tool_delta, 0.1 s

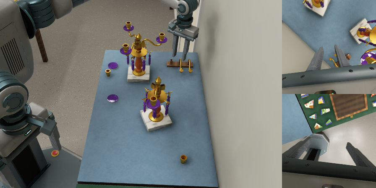R -258 641 384, 0 100 0, -50 0 -87, 128. L 182 838 1088, -3 100 0, -82 -2 58, 40. Base. Camera 1821, 0 71 71, 100 0 0

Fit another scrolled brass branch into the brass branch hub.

R500500500 L431527530501499456500 B500500500
